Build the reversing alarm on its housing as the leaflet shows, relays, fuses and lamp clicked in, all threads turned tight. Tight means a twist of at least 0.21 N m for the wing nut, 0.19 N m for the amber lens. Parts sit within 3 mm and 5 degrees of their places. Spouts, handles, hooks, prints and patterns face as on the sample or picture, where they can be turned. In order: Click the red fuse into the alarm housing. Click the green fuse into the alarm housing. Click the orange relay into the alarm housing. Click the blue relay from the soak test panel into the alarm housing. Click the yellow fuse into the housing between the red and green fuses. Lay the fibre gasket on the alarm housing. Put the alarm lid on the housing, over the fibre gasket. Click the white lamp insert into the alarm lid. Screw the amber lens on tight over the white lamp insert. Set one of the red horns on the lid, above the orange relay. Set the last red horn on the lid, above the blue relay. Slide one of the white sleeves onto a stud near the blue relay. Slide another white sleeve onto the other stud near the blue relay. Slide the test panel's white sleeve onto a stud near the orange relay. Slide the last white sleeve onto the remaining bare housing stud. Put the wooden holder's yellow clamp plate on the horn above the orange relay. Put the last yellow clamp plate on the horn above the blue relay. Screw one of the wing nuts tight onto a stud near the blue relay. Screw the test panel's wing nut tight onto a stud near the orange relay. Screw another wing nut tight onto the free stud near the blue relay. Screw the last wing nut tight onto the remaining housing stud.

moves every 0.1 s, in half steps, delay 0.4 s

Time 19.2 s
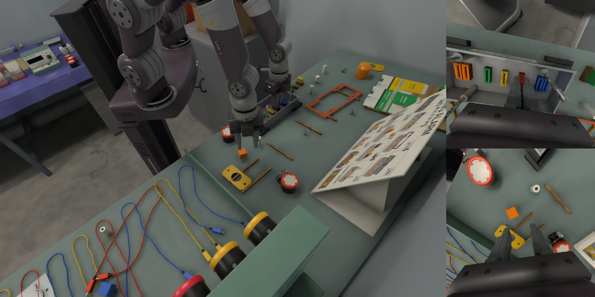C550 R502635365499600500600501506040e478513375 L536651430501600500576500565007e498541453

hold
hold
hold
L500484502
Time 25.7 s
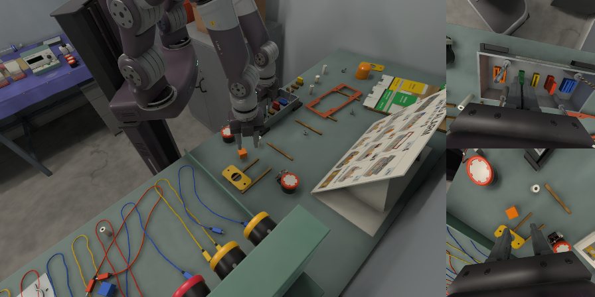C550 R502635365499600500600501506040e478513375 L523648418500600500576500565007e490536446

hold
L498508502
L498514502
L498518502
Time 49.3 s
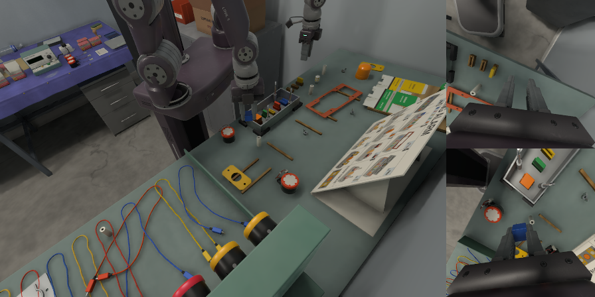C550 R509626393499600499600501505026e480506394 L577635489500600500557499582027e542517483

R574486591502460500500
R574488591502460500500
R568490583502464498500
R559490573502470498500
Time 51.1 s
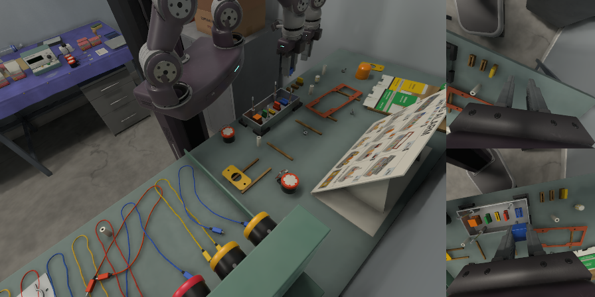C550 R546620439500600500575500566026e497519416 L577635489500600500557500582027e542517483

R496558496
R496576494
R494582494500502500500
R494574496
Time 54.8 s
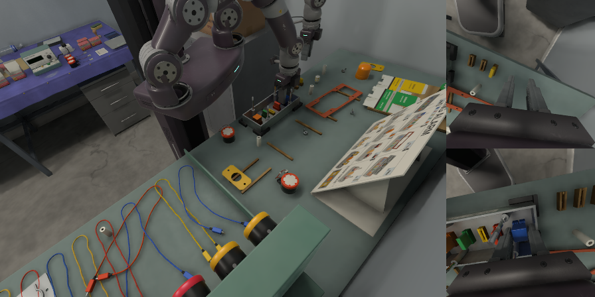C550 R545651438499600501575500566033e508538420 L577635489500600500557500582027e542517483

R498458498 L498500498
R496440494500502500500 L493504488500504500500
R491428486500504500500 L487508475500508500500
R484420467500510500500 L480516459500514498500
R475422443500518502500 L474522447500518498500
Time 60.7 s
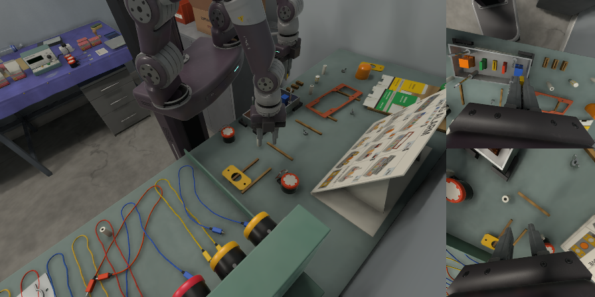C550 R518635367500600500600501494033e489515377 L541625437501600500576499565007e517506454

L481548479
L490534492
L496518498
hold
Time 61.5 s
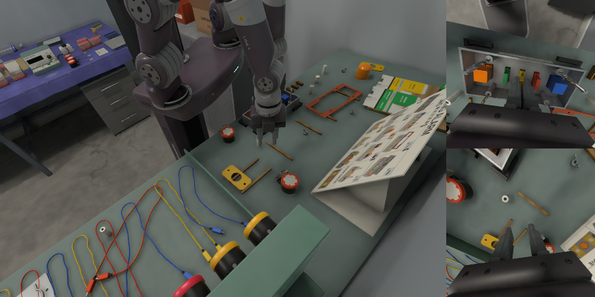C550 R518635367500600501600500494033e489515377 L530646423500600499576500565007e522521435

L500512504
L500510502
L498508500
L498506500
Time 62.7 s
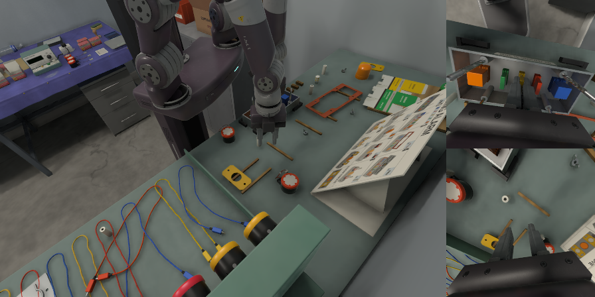C550 R518635367500600501600500494033e489515377 L530651423500600499576500565007e524525433

L498526502
R502500500 L502500500
hold
hold
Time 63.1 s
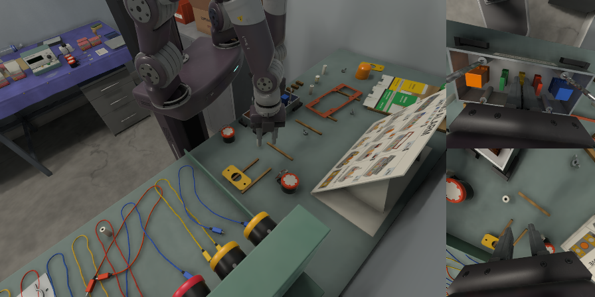C550 R518635367500600501600500494033e489515377 L530651423500600499576500565007e524525433

hold
hold
L500500500500500500510
L500500500500500500509
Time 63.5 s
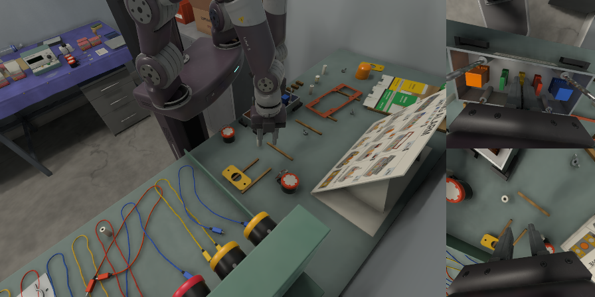C550 R518635367500600501600500494033e489515377 L531651423500600499576501565007e523525434

hold
hold
hold
hold
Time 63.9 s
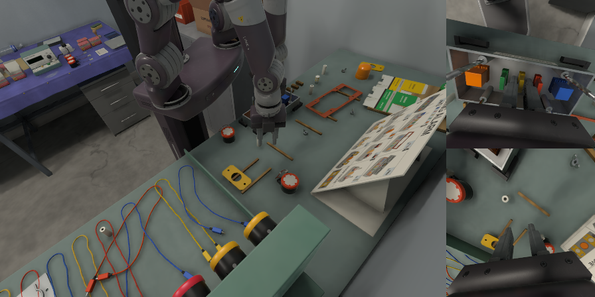C550 R518635367500600501600500494033e489515377 L531651423500600499576501565016e523525434

hold
hold
hold
L498500504
hold
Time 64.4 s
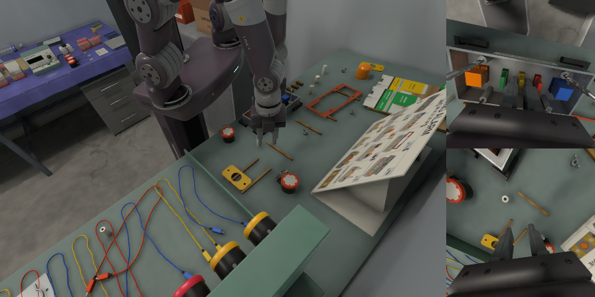C550 R518635367500600501600501494033e489515377 L531651423500600499576501565016e523525434

hold
Re498500500 L500480500e500480500
L500458502
L506440504500494498500
L516428507500486500503
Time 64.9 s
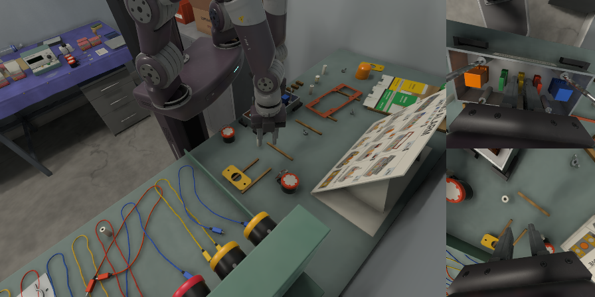C550 R518635367500600501600500494033e489515377 L531651424500600499576501565016e523525434

L541418514500468500500
L565420521500452500500
L589448530502434500500
L608480533502422500504
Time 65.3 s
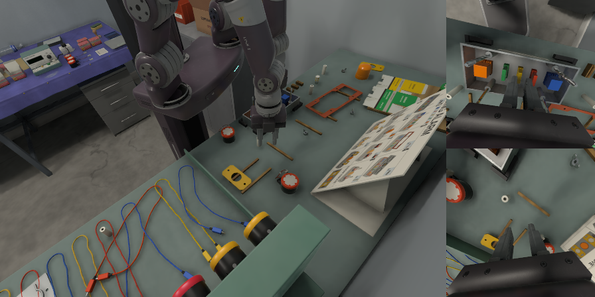C550 R518635367500600501600500494033e489515377 L533639424500600499573500569020e520515440

L612514535502418500500
L608538535502420500500
L602554533502424498500
L598562531502428496504
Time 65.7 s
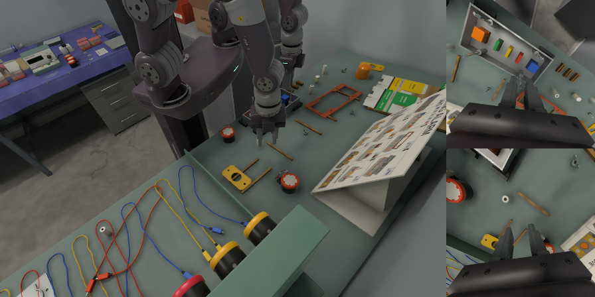C550 R518635367500600501600500494033e489515377 L551627430500600499534501594023e524509451

L589562528502434496500
L579556526502440498500
L557542519500456498500
L537526512500472496500
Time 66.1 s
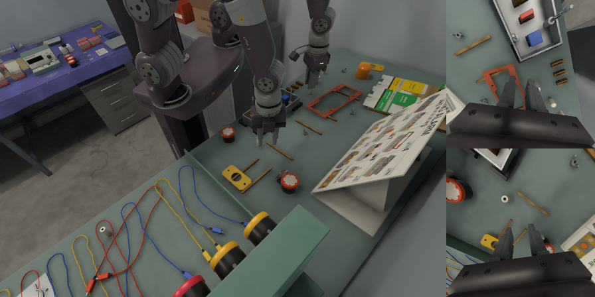C550 R518635367500600501600500494033e489515377 L574638437500600500477500597027e542521452

L516510505500486496500
L504502502500496498500
hold
hold
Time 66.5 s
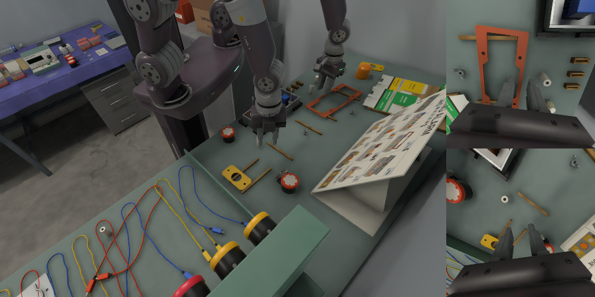C550 R518635367500600501600500494033e489515377 L587648442500600500445500584027e552531454

L496510502500500500492
L494524506500500500491
L496528506
L496524502
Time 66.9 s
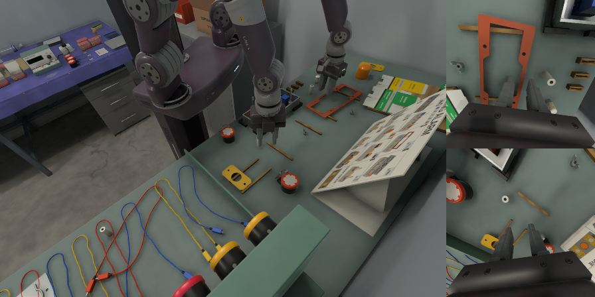C550 R518635367500600501600500494033e489515377 L588649442501600500444500583027e553532454

L498512500
hold
hold
L498498500500500500482
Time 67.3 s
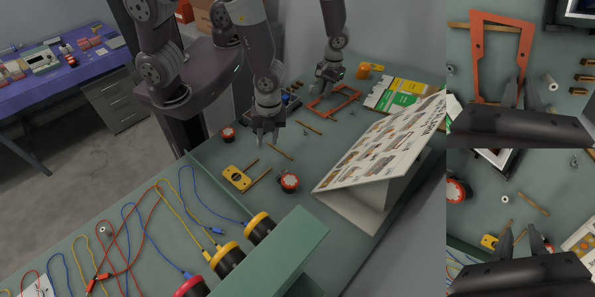C550 R518635367500600501600500494033e489515377 L588654443500600500444500583018e555536454

hold
hold
hold
hold
hold
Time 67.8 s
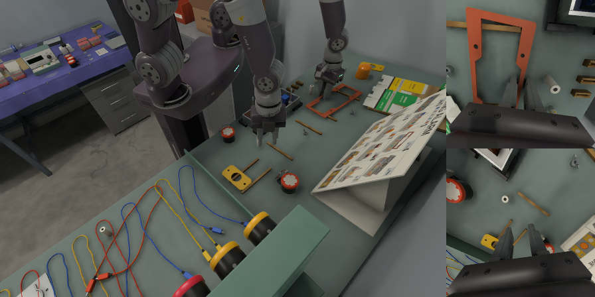C550 R518635367500600501600500494033e489515377 L588655443500600500444500583008e555536454

L498482500
L494462502
L482440505
L464424508500498500500
L446414511500494500500
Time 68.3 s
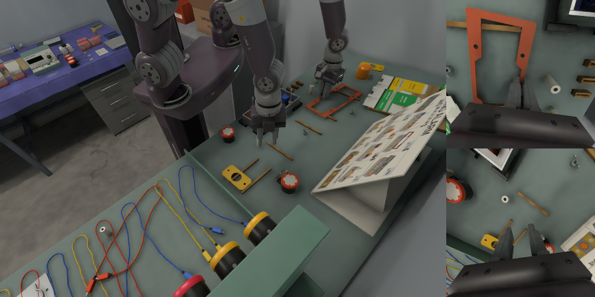C550 R518635367499600501600501494033e489515377 L588653443500600500444500583008e555535454

L435412515500494502500
L421422518500494502500
L411436520502492502500
L409454520502492502500
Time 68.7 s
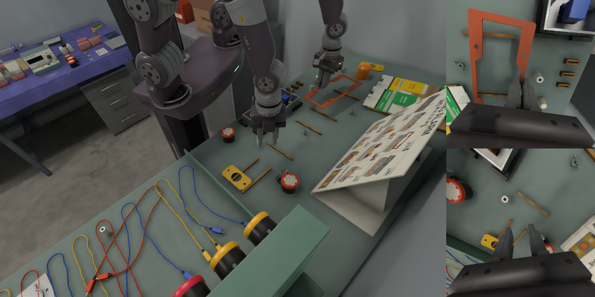C550 R518635367499600501600501494033e489515377 L581638444502600500442501582008e545522457

L417470520500492502500
L437482515500494502500
L458490510500496504500
L478494505
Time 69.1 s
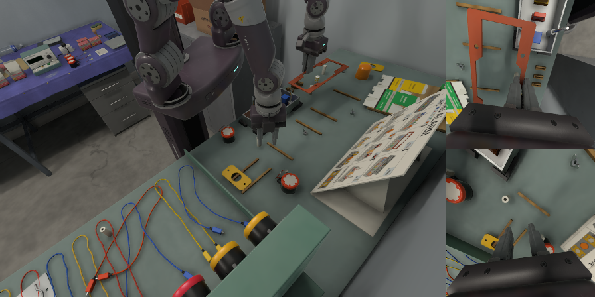C550 R518635367499600501600501494033e489515377 L563624448502600500438501578008e527508462

hold
hold
B500499500
B496492500
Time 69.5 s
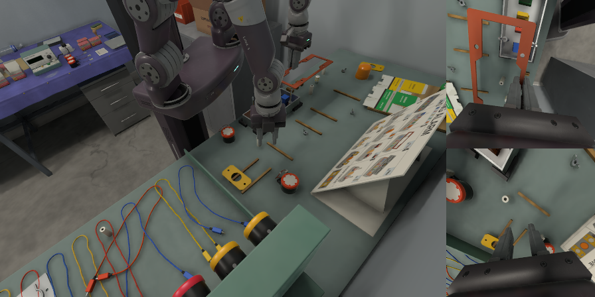C550 R518635367500600501600501494033e489515377 L553621450500600500435500576008e520504464

B489480500
B482468500
B477458500
B474453500
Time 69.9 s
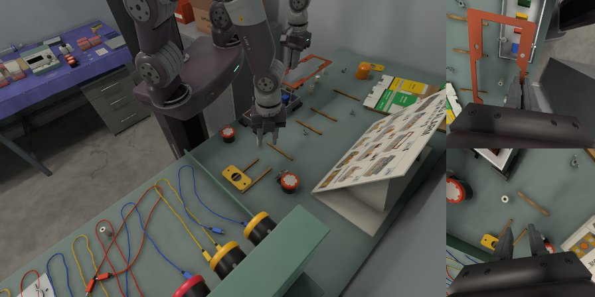C550 R518635367499600500600501494033e488515376 L553622450500600500435500576008e519504463

B474454501
L504502502500500500500 B477459501
B483468500
B490481500
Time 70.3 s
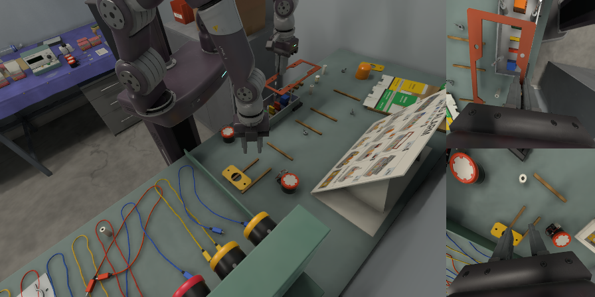C550 R500635356500600501600500494033e471515366 L535621439500600500435500576008e502504453

L506502506
hold
hold
hold
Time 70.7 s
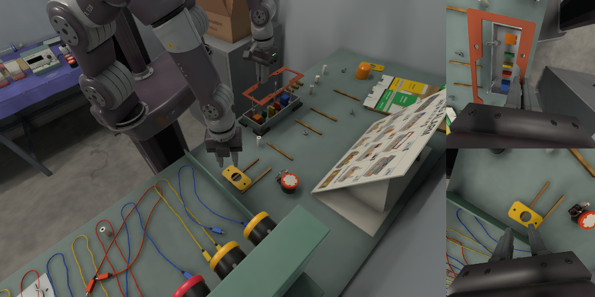C550 R485635347500600501600500494033e458515358 L521621430501600501435500576008e489504444

hold
hold
hold
hold
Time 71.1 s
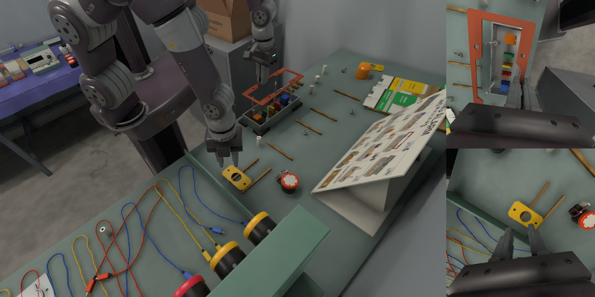C550 R487635348499600500600501494033e458515358 L523622431500600500435500576008e489504444

L498512502
L498524502
L498530500
L496532500498500498500
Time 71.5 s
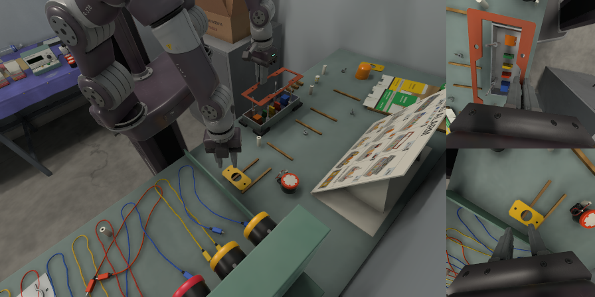C550 R486635348500600501600500494033e458515358 L522621431500600500435500576008e489504444

L496524500
L496514502
L498508502500500500500
L498508500
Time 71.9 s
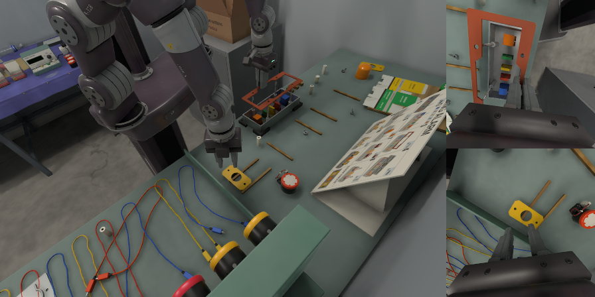C550 R487635348500600501600500494033e458515358 L522628431500600500435500576008e494508442

hold
hold
hold
hold
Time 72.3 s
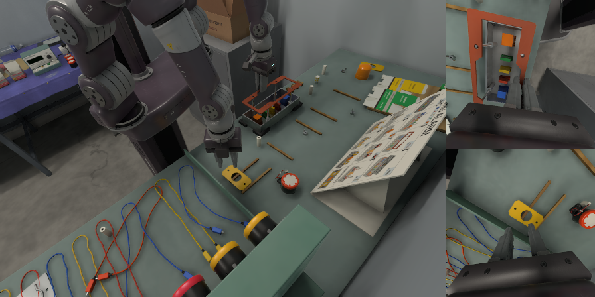C550 R487635348500600501600500494033e458515358 L522631431500600500435501576008e496510441

hold
L498512502
L498524502
L498528500
L500530500
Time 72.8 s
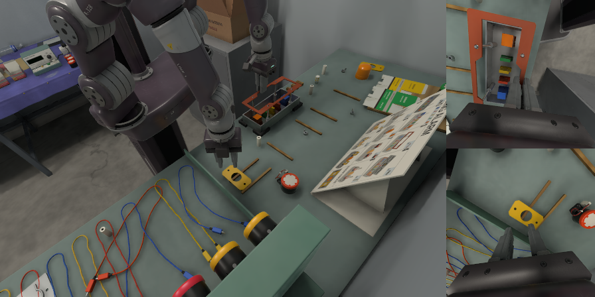C550 R487635348500600501600500494033e458515358 L522631431501600500435501576008e496510441

L498532500
L498532500
L498528500
L498522502
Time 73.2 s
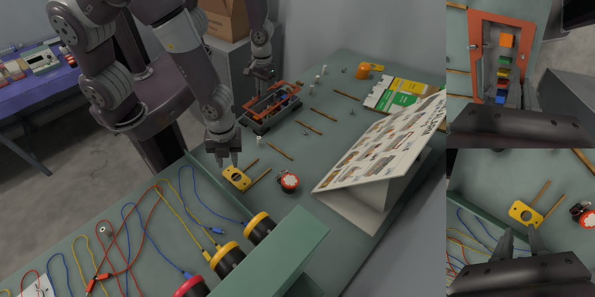C550 R487635348500600501600500494033e458515358 L522638431500600500435500576008e501514439

L498514502
L498510500
L498506500
hold
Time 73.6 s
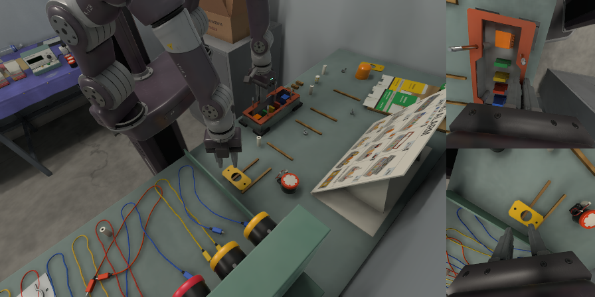C550 R487635348500600501600500494033e458515358 L522644431500600500435500576008e506519438

hold
L498502500500500500510
L498502500500500500509
hold
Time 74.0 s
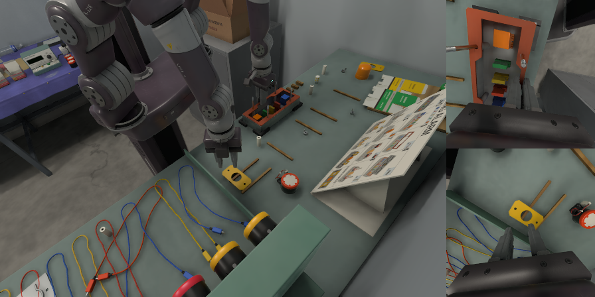C550 R486635348500600501600500494033e458515358 L522646431501600500435501576008e507520437

hold
hold
hold
hold
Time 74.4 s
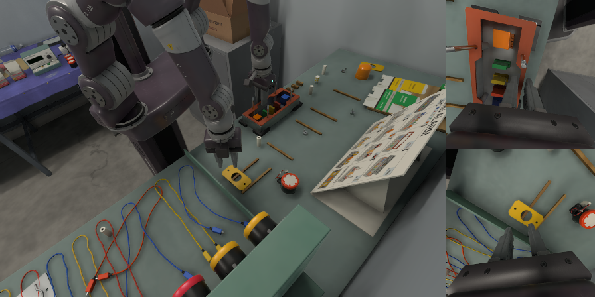C550 R487635348499600501600501494033e458515358 L522646431500600500435501576017e507521437

R483500489500502500500 L498482500
R465502476500506500503 L502462502500498500504
R442504459500510500500 L520444507500494500500
R425506443500512500500 L543434510500490500505
R415508432498514500500 L553434514500488500500
R406510426498514500504 L555440513500488500500
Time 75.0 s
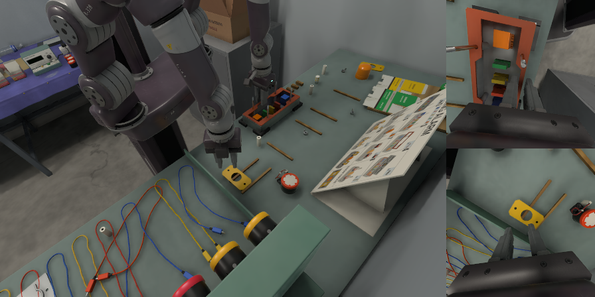C550 R484635346499600501600501493033e456514356 L522643431500600500435501576017e504517438

R404508426498514500500 L545454510502490500500
R402508426498516502500 L528470509502492500500
R402510426498516502500 L512486505
R402510426498516502504 L502496502500500500503
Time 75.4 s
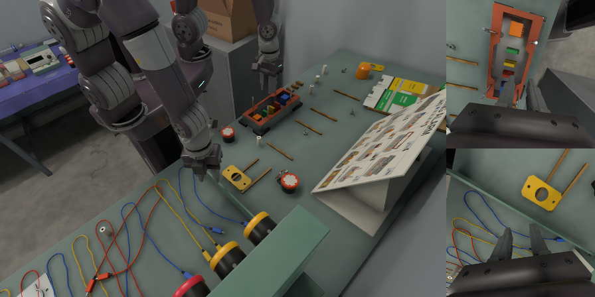C550 R468637333500600501599500483040e447514345 L531630433501600499430501571026e500510444

R402508424498516502500
R402508424498516504500
R402508426498516504500
R402508426498516502505
